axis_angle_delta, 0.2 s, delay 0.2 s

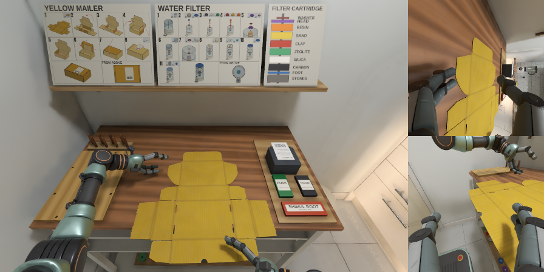R 282 -62 922, 27 92 -27, 96 -28 -1, 126, tips 0 -74 145, 12 73 146, -12 73 147. L 658 195 943, 41 -75 -53, 2 -57 82, 74, tips 0 47 146, 12 -44 147, -12 -44 147. Base. Head 0 41. Camera 136 1 1563, 75 0 -66, 0 -100 0

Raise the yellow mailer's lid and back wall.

right position: -0.9 0.4 -2.3; rotation: 0.94 0.26 0.24 2.1; thumb: 0.0 0.0 0.0; index: 0.0 0.0 0.0; middle: 0.0 0.0 0.0
left position: 0.2 -1.2 -2.6; rotation: -0.65 0.40 0.64 3.9; gripper: 6.3; thumb: 0.0 -0.8 -0.1; index: 0.0 0.6 -0.1; middle: 0.0 0.6 -0.1
base: 0.0 0.0 0.0
